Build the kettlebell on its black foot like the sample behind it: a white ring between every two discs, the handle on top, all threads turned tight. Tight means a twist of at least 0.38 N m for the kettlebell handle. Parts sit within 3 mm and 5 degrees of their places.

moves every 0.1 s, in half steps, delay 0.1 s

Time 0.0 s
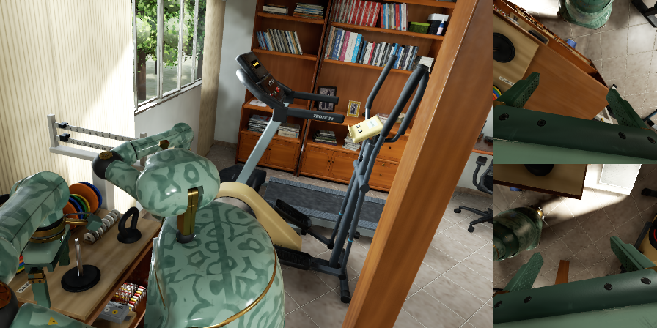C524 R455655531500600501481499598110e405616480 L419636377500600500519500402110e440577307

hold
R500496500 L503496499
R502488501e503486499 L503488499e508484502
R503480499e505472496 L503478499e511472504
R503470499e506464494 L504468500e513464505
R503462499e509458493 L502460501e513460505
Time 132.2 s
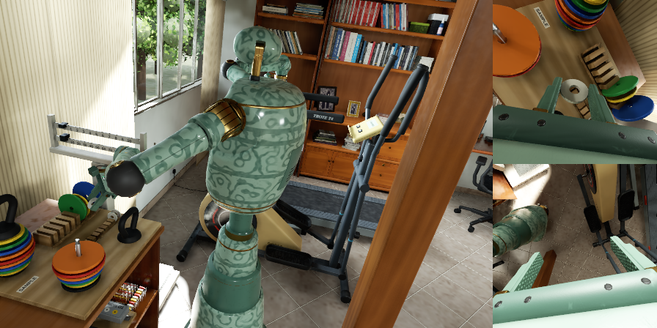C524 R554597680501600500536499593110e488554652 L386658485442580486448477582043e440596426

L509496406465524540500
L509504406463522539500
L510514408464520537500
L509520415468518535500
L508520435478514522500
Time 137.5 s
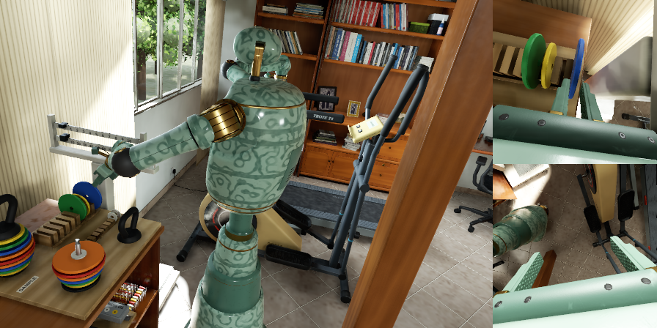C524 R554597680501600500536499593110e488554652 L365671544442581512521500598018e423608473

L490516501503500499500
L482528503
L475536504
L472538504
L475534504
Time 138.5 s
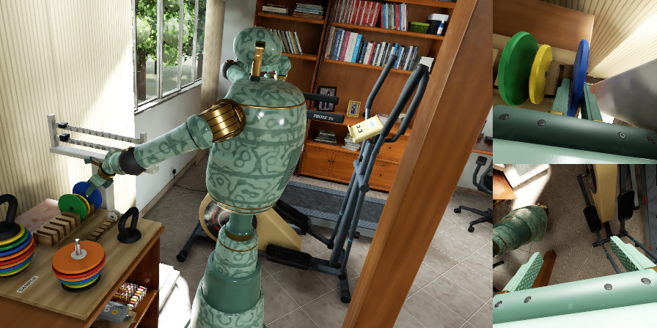C524 R554597680501600501536499593110e488554652 L356683546442581513521499598018e425611483

hold
hold
hold
hold
hold
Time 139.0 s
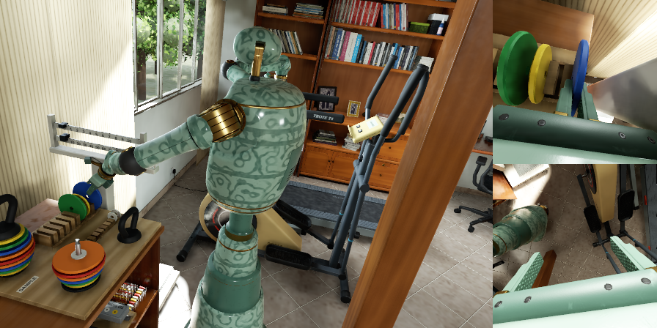C524 R554597680501600500536499593110e488554652 L357683546443581514521498598010e425611482

L500482500
L503464499
L506432497
L518406492502496504500
L531400472514486508500
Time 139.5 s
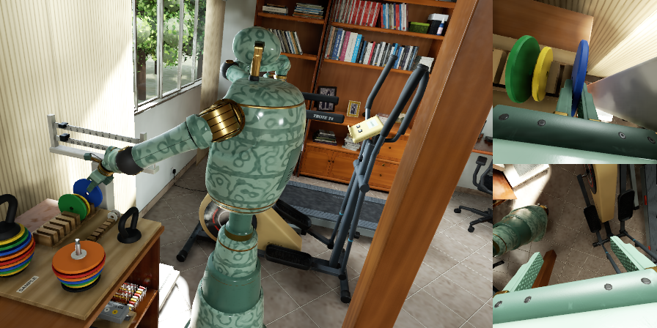C524 R554597680501600500536499593110e488554652 L358677546444582513521499598010e424609479

L538410451528476512500e504484403
L541430438539468513500e519496397
L539448435542464516500e531506404
L538460427544464517500
L538464420544464517500
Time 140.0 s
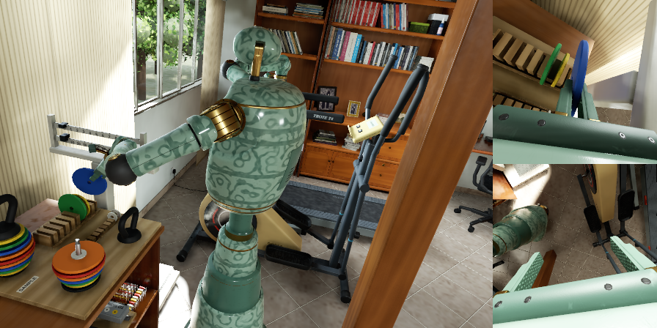C524 R554597679501600500536499593110e488554652 L368658532433572518498474597010e427606454

L540470412545464518500
L542472406545466518500
L543478400544468519500
L542482397545468522500
L543488395546470525500
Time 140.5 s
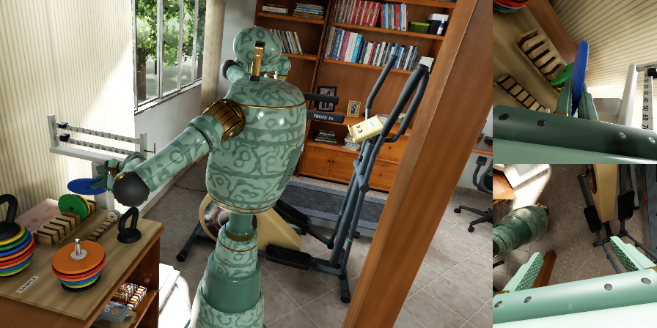C524 R554597679501600500536499593110e488554652 L379652505416551520475432569010e447604424

L541492394545470526500
L541500392542472527500
L539508391541474529500
L536516391542474532500
L535522390541472533500e533514492
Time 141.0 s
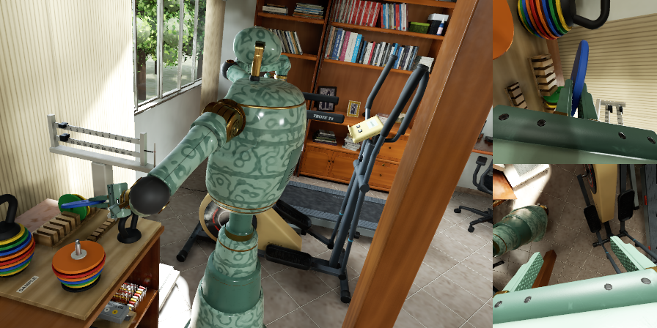C524 R554597679501600501536499593110e488554652 L389653478404526512479408532010e459598413

L535526390535474532500
L534528399528478528500
L527520423518486517500
L518510450507494509500
L507500476
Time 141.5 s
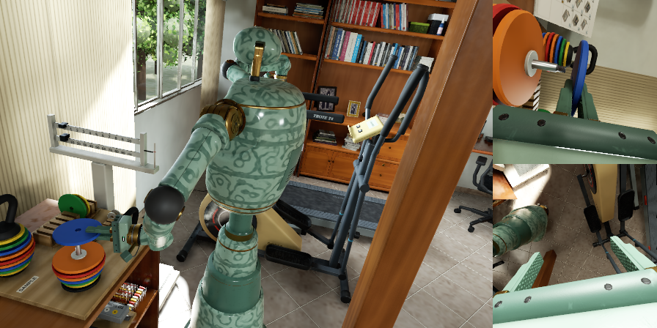C524 R554597679501600501536499593110e488554652 L398661450400502494498400501010e467602412

L501494494500498504500
hold
hold
L499496502499500506500
L495502504
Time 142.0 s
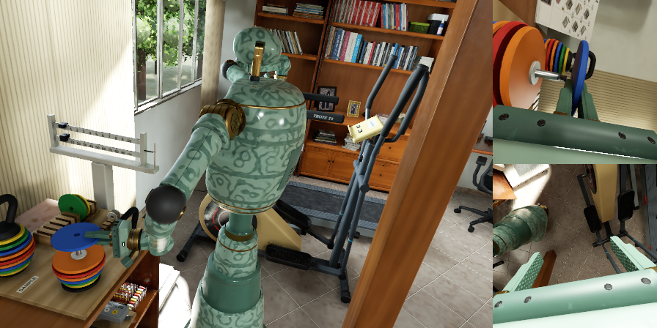C524 R554597679501600501536499593110e488554652 L399662447400502493498400500010e468602411

L497510505
L501516503
L502522501
L502526501
L502530501
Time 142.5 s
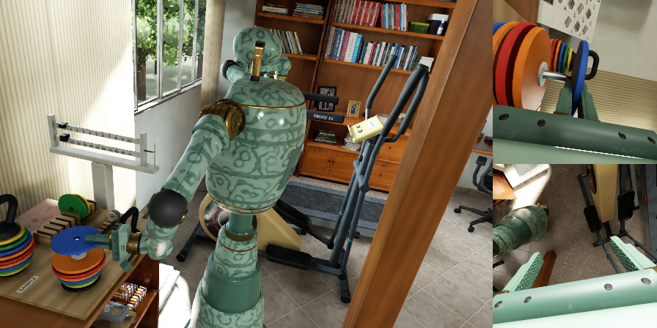C524 R554597679501600501536499593110e488554652 L398667448400501493499400500010e469606413

L502530501
L502520501
L502508501501500503510
hold
L503498499
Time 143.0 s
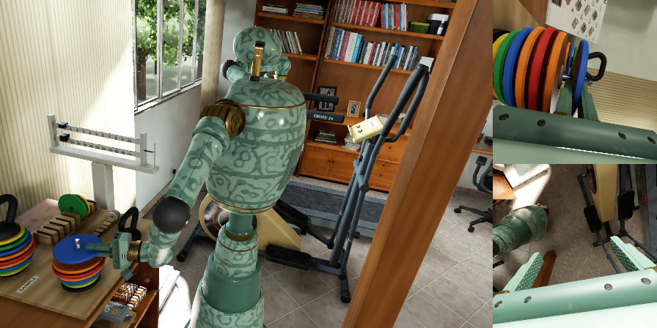C524 R554597679501600501536499593110e488554652 L398674448400501493499400500021e470612417

hold
hold
hold
L518496501
L536496503
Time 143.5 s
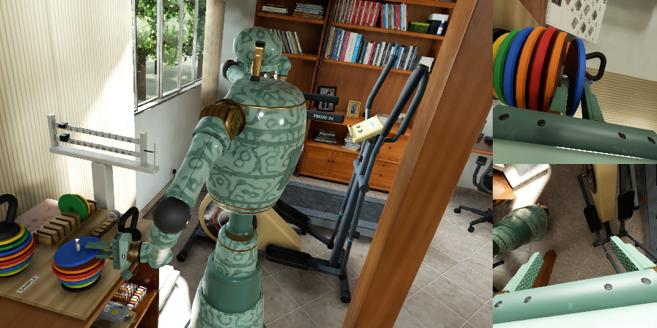C524 R554597679501600501536499593110e488554652 L398674448400500493500400500021e470613417

L552498503
L559494507500500500500e515492490
L559474518502502489500
L551454535503504476500
L527452553506506459500
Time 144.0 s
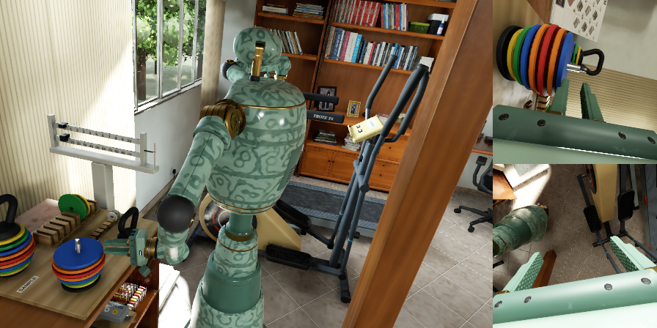C524 R554597679501600501536499593110e488554652 L412670451400506494494400499020e473609414

L498460571508508447500
L474472587509510442500
L462482600510512441500
L450490608511514442500
L444500611512514444500
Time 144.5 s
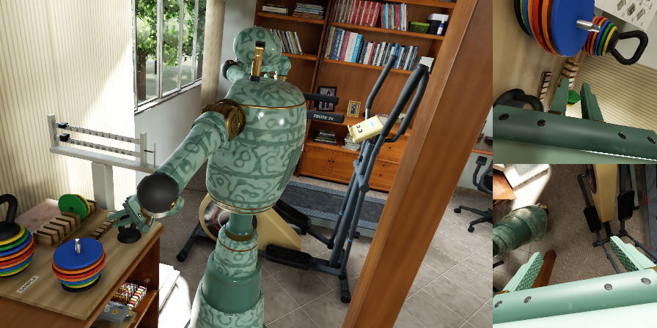C524 R554597680501600501536499593110e488554652 L408662474416554505446416495020e463594409

L440514613512516444500
L437526614512520444536e433548563
L439538611512522444500
L442548605512522444500
L453562600512522444500
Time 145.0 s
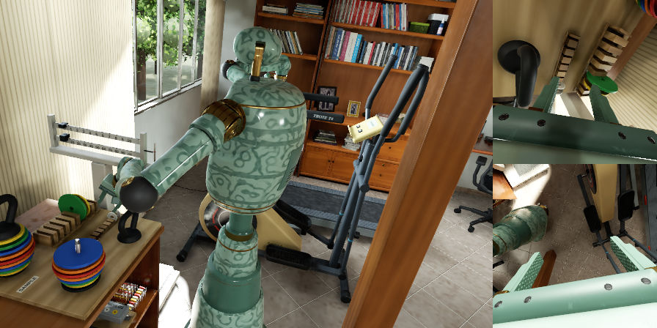C524 R554597679501600501536499593110e488554652 L392669504457587523411455502056e448605424

L463574590510524448500
L476584576508522451500
L487588562507520457500
L498574543505512473500
L504554525500506488500
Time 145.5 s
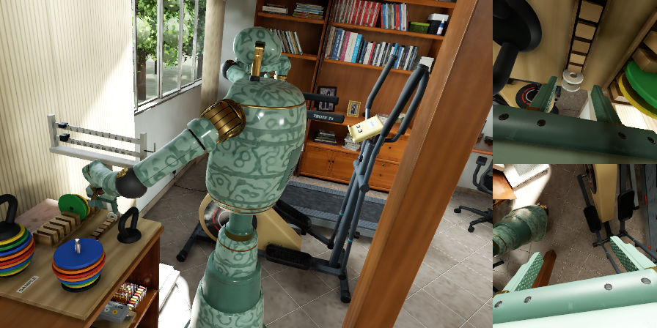C524 R554597680501600500536499593110e488554652 L384691527506593536402498520056e432617461

L505530508
L503510499
hold
hold
hold
hold
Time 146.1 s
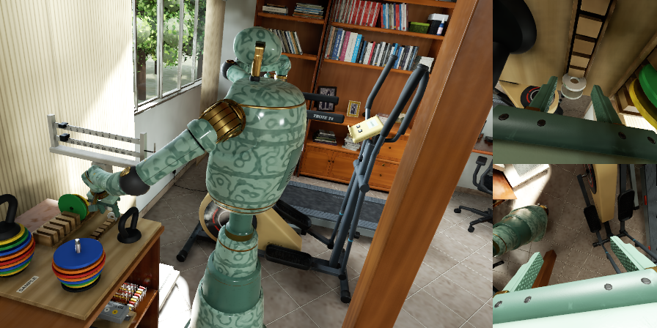C524 R554597680501600501536499593110e488554652 L384695528507593535402499521056e432618464

L501510503
L503522506
L504528509
L503528511
L502520508
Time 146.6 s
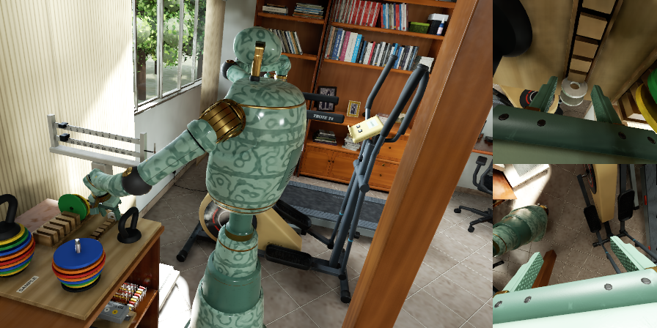C524 R554597680501600501536499593110e488554652 L385700530507593535402500521056e433620468

L500510504
hold
hold
L501498498500500500460
L501498498500500500460
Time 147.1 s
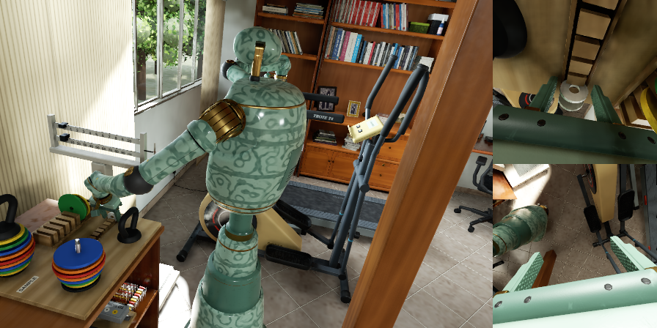C524 R554597680501600501536499593110e488554652 L385702531507594535402500521056e433621471

L500500500500500500460
L500500500500500500490
L500500500500500500490
L500500500500500500490
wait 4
L502484501
L501466498499500502500
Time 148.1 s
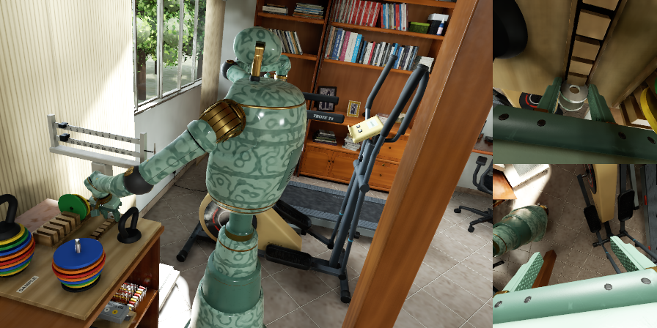C524 R554597680501600500536499593110e488554652 L385701531507594535402500521043e433620470

L500442488493506508500
L502424478487514513500
L503420464478524522500
L502424453469532528500
L501428443467534532500
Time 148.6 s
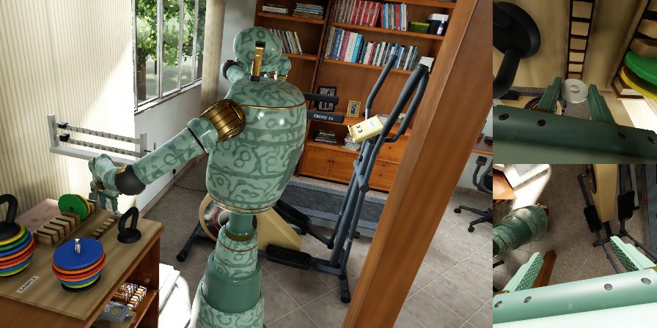C524 R554597679501600501536499593110e488554652 L385684525497598522407489535043e431615458

L502430434468532535500
L504434426467532536500
L504438419465532535500
L505444412465530535500
L506452408466528538500
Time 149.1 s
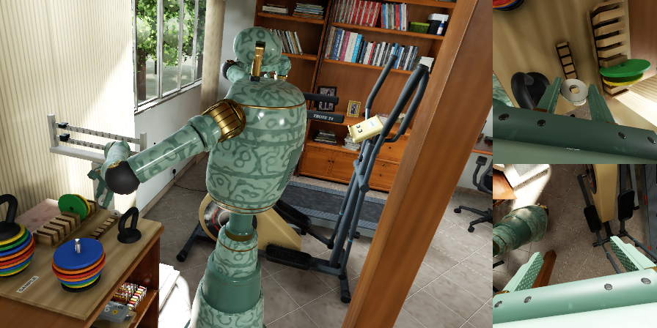C524 R554597679501600500536499593110e488554652 L386666505466594497428476566043e431604442

L506460404466528538500
L506468399465528540500
L507478397465526540500
L504484398465524540500
L506494399463522539500
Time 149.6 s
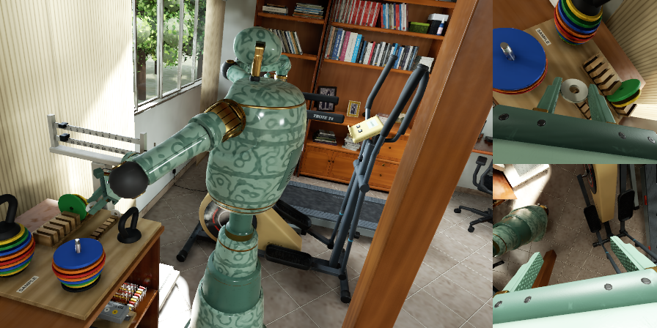C524 R554597679501600500536499593110e488554652 L388657475429568482459481589043e445593420

L508504400463522539500
L506512404464520537500
L506518411468518535500
L506518431480514523500
L505516456489506510500
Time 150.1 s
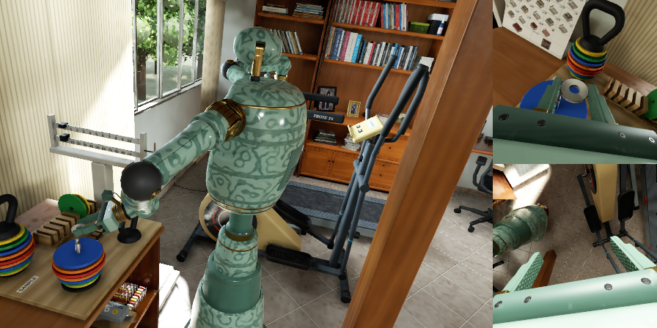C524 R554597679501600500536499593110e488554652 L389660452410538480478498598043e453589413

L503508479
hold
L500500500
hold
hold
L500504500
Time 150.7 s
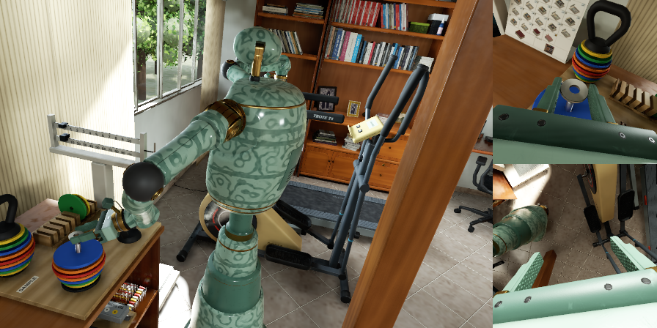C524 R554597679501600501536499593110e488554652 L390662448409536480479500598043e454589412

L500510500
L502518501
L502526501
L500530500
L501530498
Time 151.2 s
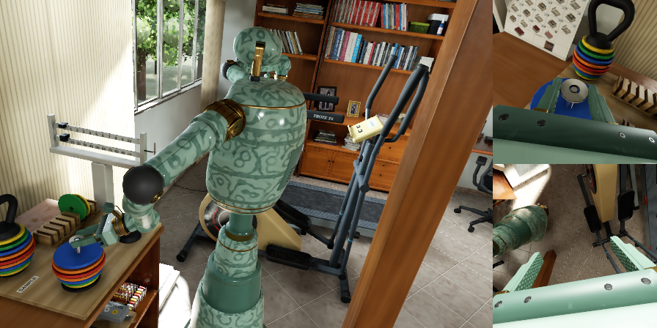C524 R554597679501600501536499593110e488554652 L390667448409536480479500598043e454592413

L503530499
L500528500500502500500
L500520500
L501510498500500500510
L502504501500500500508
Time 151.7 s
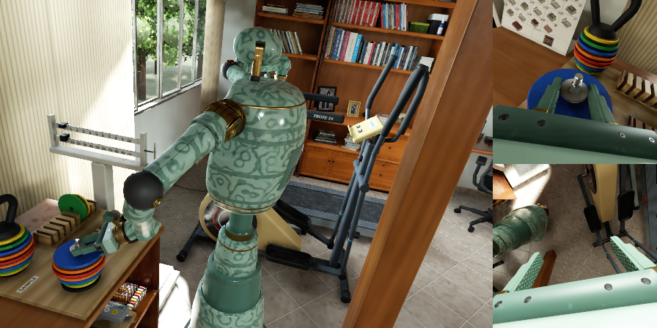C524 R554597679501600501536499593110e488554652 L390674448408535481480500598043e453597416

hold
L500498500
hold
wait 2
L511488502
L523474509501500498500
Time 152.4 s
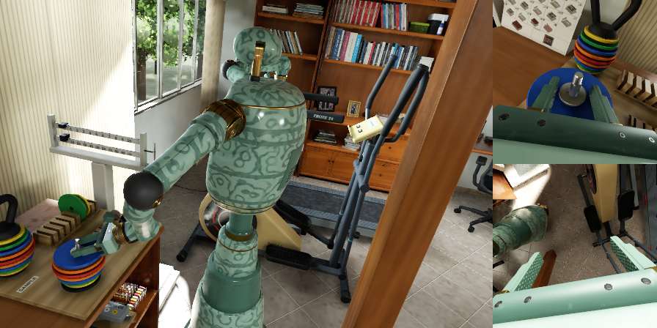C524 R554597679501600501536499593110e488554652 L390674448408535481480500598051e453597416

L536456530501504491500
L540442554500510484500
L524440581499516478500
L503446604501518475500
L481460614501518475500e466504522
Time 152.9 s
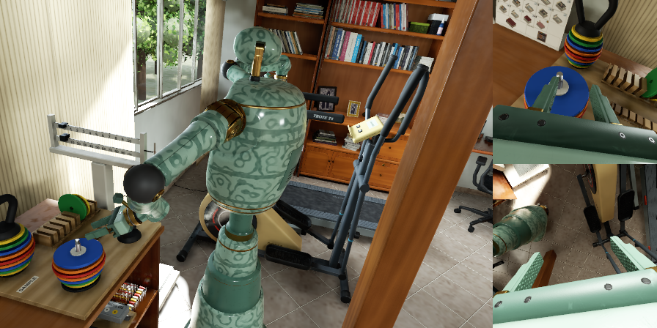C524 R554597679501600501536499593110e488554652 L398662460412545487487502599051e454589412

L463474618500516477500e449520539
L448488616502516478500e443530553
L439500611501514479500
L433510605500514481500
L428520602501514479500
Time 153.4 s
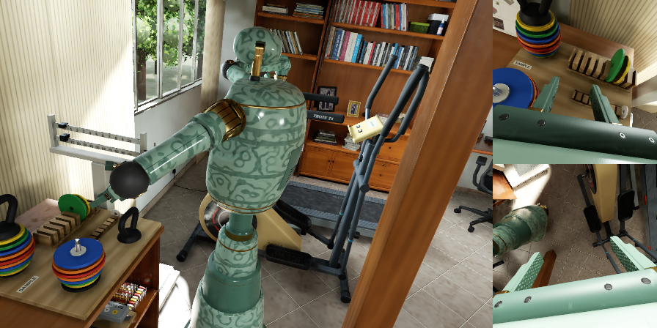C524 R554597679501600501536499593110e488554652 L387656491423564500503504600051e441595424

L423530594502514480500
L421540586501514482467
L424552574500514481500
L430558559500512481500
L451552536501508487500
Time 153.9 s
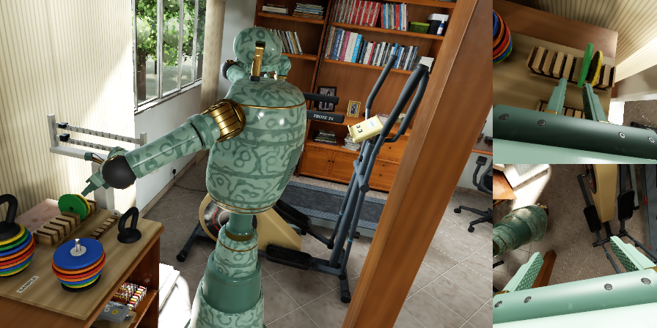C524 R554597680501600501536499593110e488554652 L366666517437577509517502599018e427602447

L473538514501504494500
L488520500
L498508496
hold
hold
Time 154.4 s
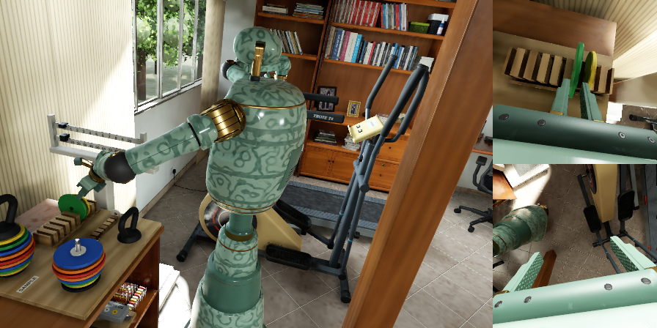C524 R554597679501600501536499593110e488554652 L359674522442581512521500598018e425604457

hold
hold
L498506499
L493514500503498499500
L484524504
L476532505
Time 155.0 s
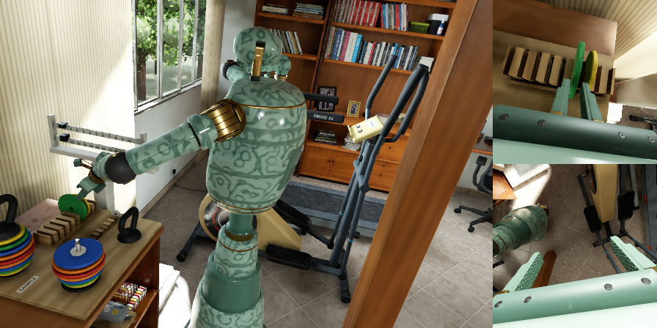C524 R554597679501600501536499593110e488554652 L358676522443581512520499598018e425605457

L476536505
L479532504
L487520502
L493508500
hold
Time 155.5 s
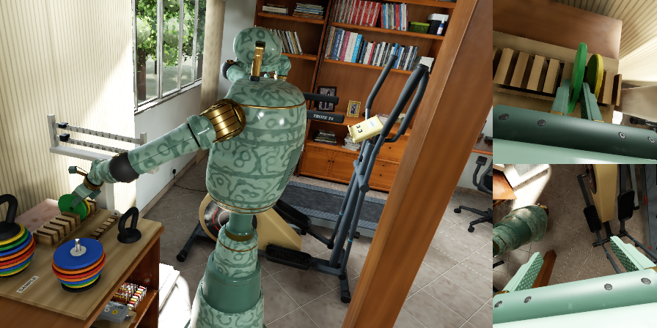C524 R554597680501600501536499593110e488554652 L352684524443581513520499598018e425608465

hold
L500498500500500500482
hold
hold
hold
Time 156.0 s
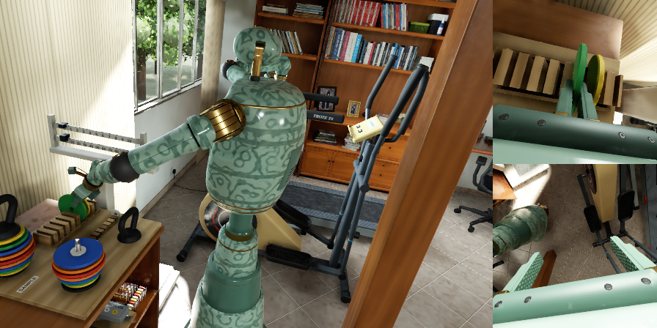C524 R554597680501600501536499593110e488554652 L352685524443581512520499598010e425608466

L501498498
hold
L501498498499500502500
hold
hold
hold
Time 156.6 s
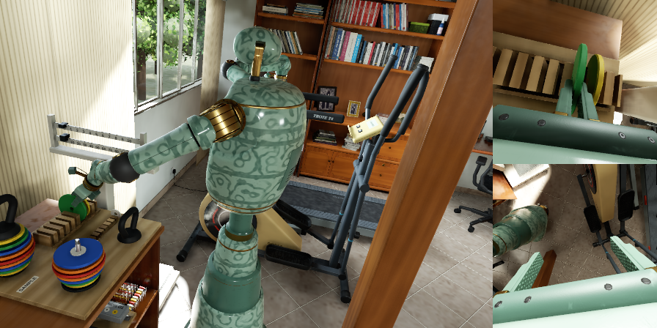C524 R554597680501600500536499593110e488554652 L352685524443581513520499598010e425608466

hold
hold
L499496497
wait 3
L501480498
L503462499
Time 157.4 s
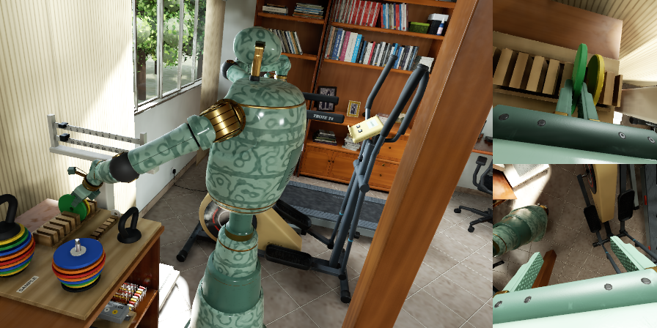C524 R554597680501600500536499593110e488554652 L352684524443581513520499598010e425608466

L508434498
L518414492502498504500
L530404481512488507500
L541408466524476510500
L542426460537468512500
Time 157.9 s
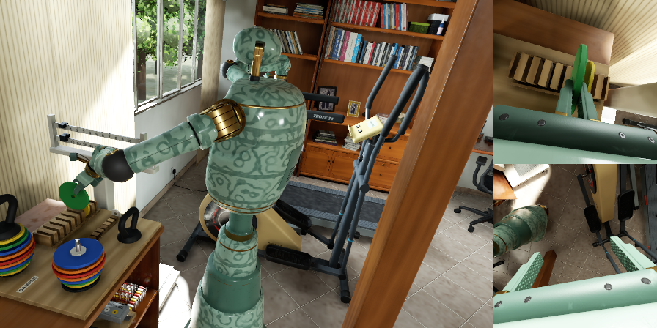C524 R554597680501600500536499593110e488554652 L358663519439578514511490599010e426601450

L538446455542464516500
L538460451544464517500
L541462446544466517500
L543468439544466517500
L543476435544466517500
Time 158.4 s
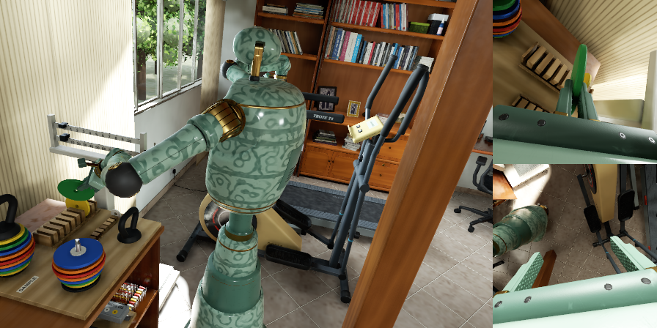C524 R554597680501600500536499593110e488554652 L368654506425564520485455588010e436601433

L545484431545468518500
L545488427544468519500
L546492423542470523500
L546496423543472525500
L548504419545472526500
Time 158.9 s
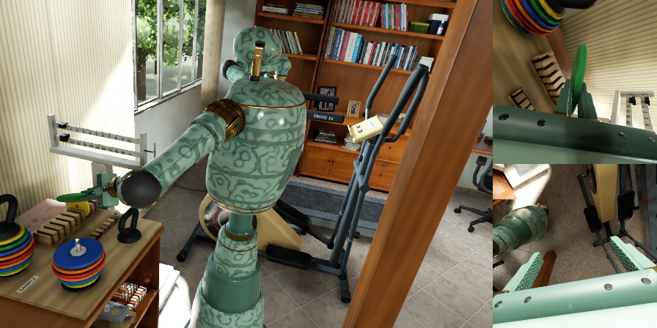C524 R554597679501600501536499593110e488554652 L380651486410541517474420555010e451597417

L545508415544472528500e533494480
L545514413540474531500
L543518412539474532500
L545526408536474533500
L541530411531476530500
